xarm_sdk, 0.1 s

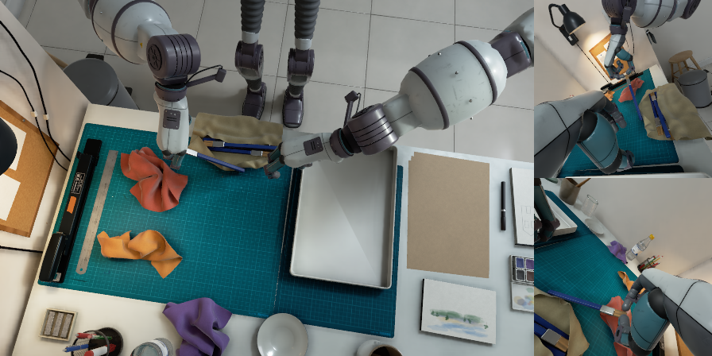R 607 -179 133, 0 -19 -98, 100 5 -1, 1, tips 24 42 133, 27 72 135, 9 56 78. L 604 97 104, 8 -19 -98, -33 92 -20, 49, tips 21 -23 153, 30 -93 155, 6 -93 154. Base. Camera 924 79 1038, -29 -3 -96, -14 99 1
right.set_servo_cartesian([607.3, -179.2, 133.2, -179.4, 11.2, 93.0])
right.set_gripper_position(10)
right.move_thumb(24.4, 42.4, 133.1)
right.move_index(27.0, 72.3, 134.7)
right.move_middle(8.6, 56.0, 78.4)
left.set_servo_cartesian([603.5, 97.0, 104.4, -168.2, 0.4, -160.1])
left.set_gripper_position(353)
left.move_thumb(21.1, -23.4, 153.5)
left.move_index(29.7, -93.0, 154.8)
left.move_middle(5.7, -93.3, 154.4)
base.move(0.0, 0.0, 0.0)

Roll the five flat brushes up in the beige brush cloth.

right.set_servo_cartesian([606.6, -178.5, 133.9, -179.3, 11.2, 93.0])
right.set_gripper_position(0)
right.move_thumb(24.4, 49.4, 130.1)
right.move_index(27.7, 66.7, 132.5)
right.move_middle(8.7, 56.0, 78.3)
left.set_servo_cartesian([603.0, 97.3, 104.0, -168.2, 0.3, -160.1])
left.set_gripper_position(354)
left.move_thumb(21.4, -23.5, 153.4)
left.move_index(29.7, -92.4, 154.8)
left.move_middle(5.7, -93.5, 154.4)
base.move(0.0, 0.3, 0.0)
